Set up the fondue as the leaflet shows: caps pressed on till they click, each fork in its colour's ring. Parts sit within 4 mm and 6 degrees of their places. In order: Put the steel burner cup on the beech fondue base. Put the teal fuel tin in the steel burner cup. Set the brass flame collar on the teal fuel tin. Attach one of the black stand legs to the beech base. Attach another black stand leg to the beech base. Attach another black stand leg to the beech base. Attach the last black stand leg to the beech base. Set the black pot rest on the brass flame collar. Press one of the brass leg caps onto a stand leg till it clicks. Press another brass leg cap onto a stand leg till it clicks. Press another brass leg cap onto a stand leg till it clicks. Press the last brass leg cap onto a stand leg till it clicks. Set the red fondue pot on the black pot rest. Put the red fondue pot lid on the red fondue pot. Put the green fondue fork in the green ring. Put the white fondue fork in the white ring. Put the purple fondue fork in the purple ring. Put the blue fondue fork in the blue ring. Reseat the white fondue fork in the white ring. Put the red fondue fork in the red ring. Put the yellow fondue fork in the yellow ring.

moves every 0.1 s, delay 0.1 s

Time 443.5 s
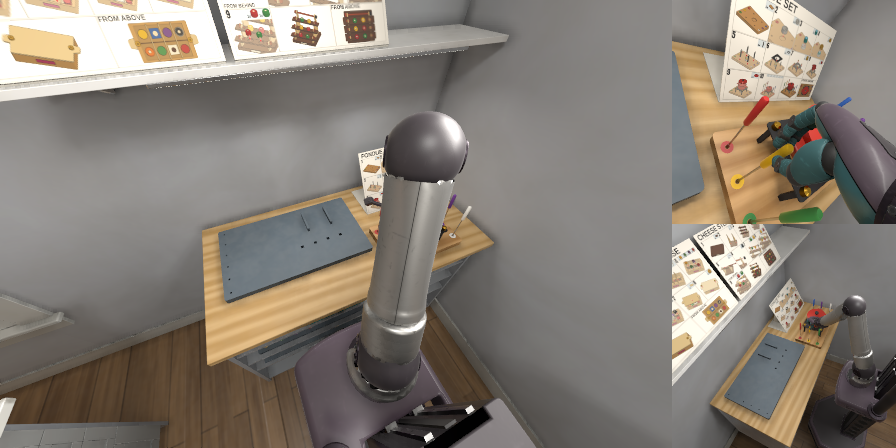C549 R553660394503599513538487591012t515538624i523562626m506567624r490538559l479539554e527541314

Ri499503500m499504501
Ri499503500m499504501
Rm499504500
Rt500495500i499503500
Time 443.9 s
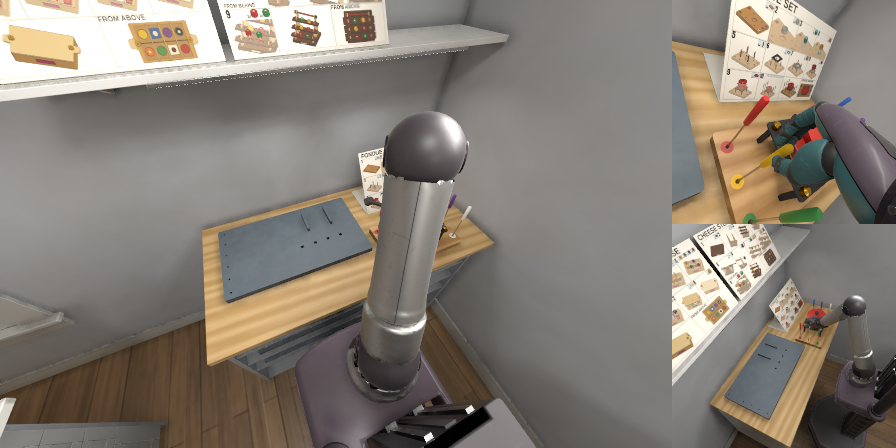C549 R553660394503599513538487591015t515538624i522565626m505572625r490538559l479539554e527541314

Rm499502500
Rt500495500i499502500
Rt500494500i500502499
Rt499493500i500502500
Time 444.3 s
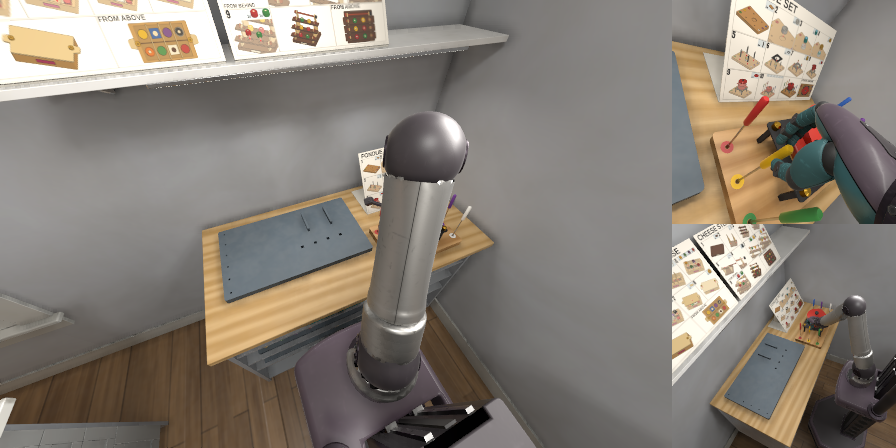C549 R553660394503599513538487591023t515533624i521569626m504575625r490538559l479539554e527541314

Rt499493501i500502500
Rt499492500i500503500
Rt499492500
Ri500503500
